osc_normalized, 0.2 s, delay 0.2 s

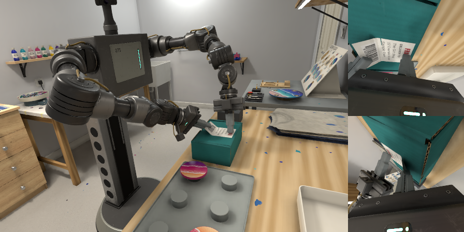R 549 -66 101, 58 66 -47, -62 -2 -79, 0. L 640 -59 96, 17 -36 -91, 98 3 17, 0. Base. Camera 816 -762 449, -48 80 -37, 87 49 -8

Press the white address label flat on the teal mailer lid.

[0.002, 0.001, 0.001, 0.000, 0.000, 0.000, 0.83, 0.002, 0.003, -0.012, -0.007, 0.000, 0.007, 0.95, 0.000, 0.000, 0.000]
